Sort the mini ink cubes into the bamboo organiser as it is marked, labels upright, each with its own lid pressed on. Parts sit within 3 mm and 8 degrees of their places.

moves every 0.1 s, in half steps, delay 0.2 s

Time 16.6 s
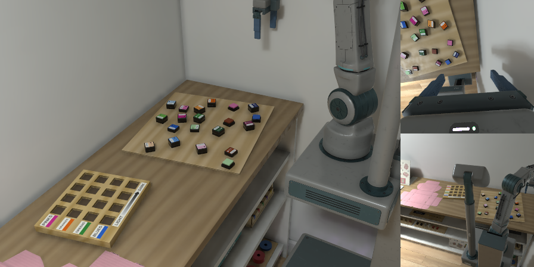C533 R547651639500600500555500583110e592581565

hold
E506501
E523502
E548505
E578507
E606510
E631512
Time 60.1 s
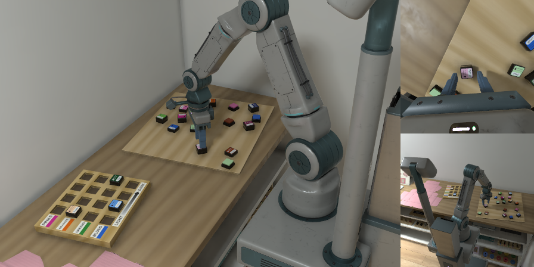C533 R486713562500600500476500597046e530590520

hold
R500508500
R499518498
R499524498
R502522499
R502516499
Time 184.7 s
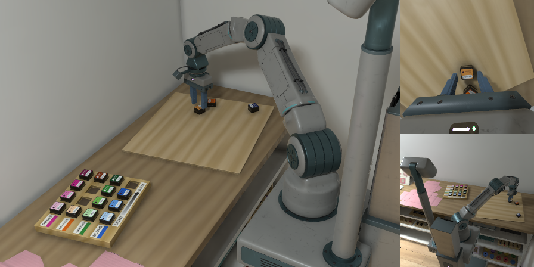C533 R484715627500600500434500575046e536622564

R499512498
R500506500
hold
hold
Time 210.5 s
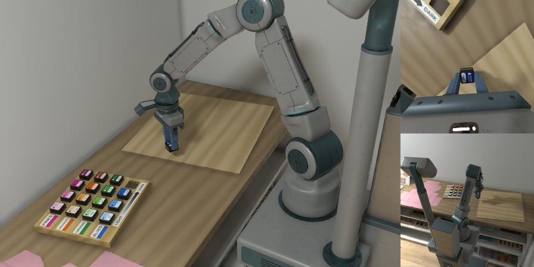C533 R464705547500600500449500586032e527592523

R421514412500444500500
R425516417500448500500
R438516433501458502500
R459514455501470502500
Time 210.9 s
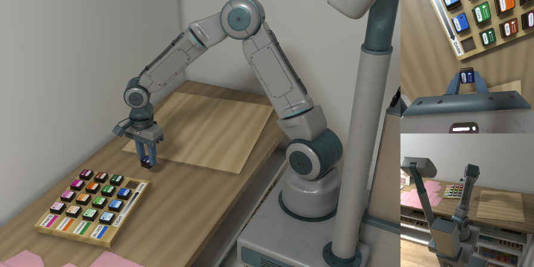C533 R444707526501600500415501553032e516597523

R479510476499484503500
R492506491498494501500
hold
hold
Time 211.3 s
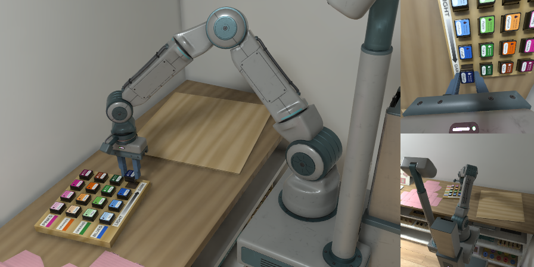C533 R435710515500600500405500533032e508602522

hold
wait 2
R501508502
R502516504
R502522504
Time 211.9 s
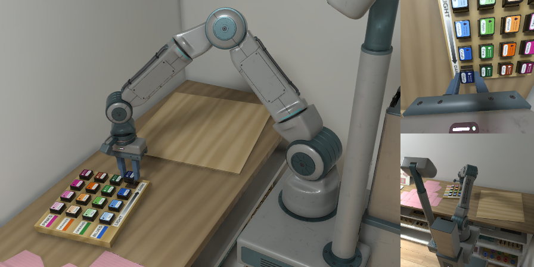C533 R435710515500600500405500532032e508602522

R501520502
R500518500
R500514500
R500512500
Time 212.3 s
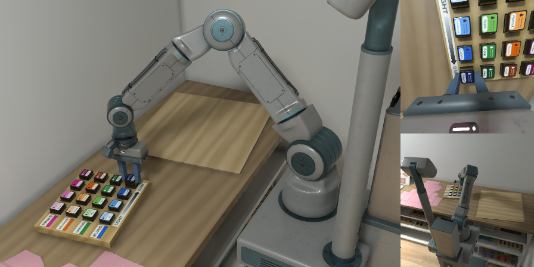C533 R435713516500600500405500532032e506604523

R500508500
R500506500
hold
hold
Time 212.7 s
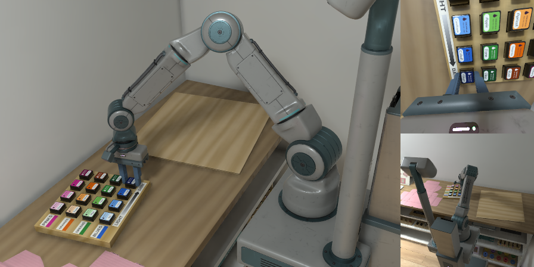C533 R435716516500600500405500532032e505605523

R500500500500500500510
R500500500500500500509
hold
hold
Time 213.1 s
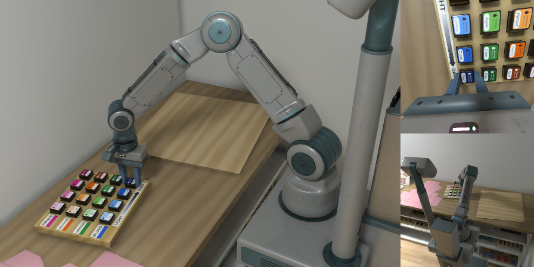C533 R435716516500600500405500532032e505605523

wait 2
R500490500
R500474500
R500450500
R496432500500500500519
R478418494
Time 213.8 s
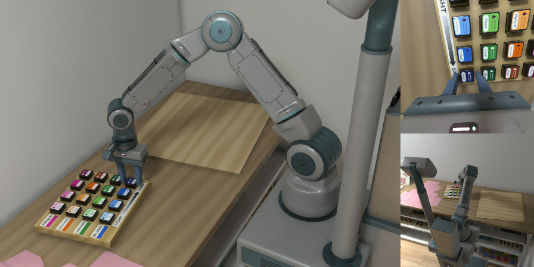C533 R435714516500600500405500532041e506604523

R457410486500500500525
R437410480
R426414475500500500525
R424428476
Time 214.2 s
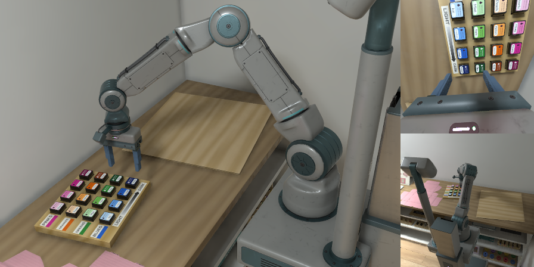C533 R430698515500600500405500532085e509600520

R432444479
R452466486
R473482492
R488494497
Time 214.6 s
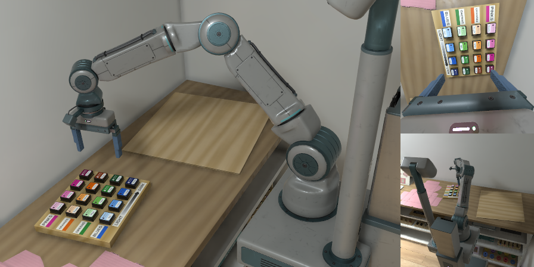C533 R416683510500600500405500532110e501605516

hold
hold
hold
hold
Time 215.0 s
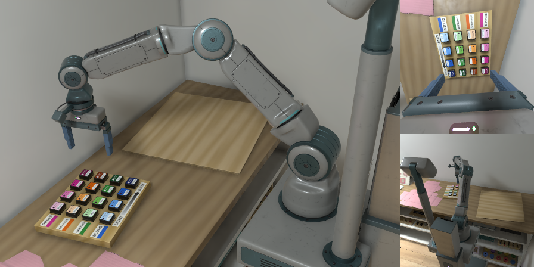C533 R412680509500600500405500532110e499607515

hold
hold
hold
hold
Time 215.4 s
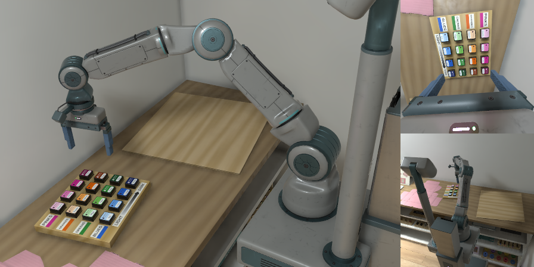C533 R412680509500600500405500532110e499607515

hold
hold
hold
hold
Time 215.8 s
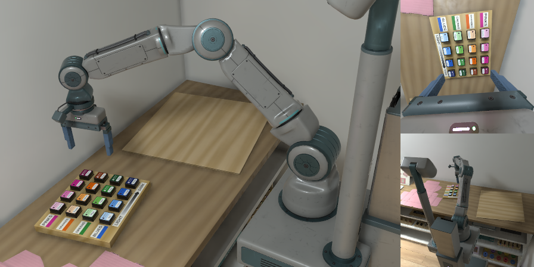C533 R412680509500600500405500532110e499607515

done
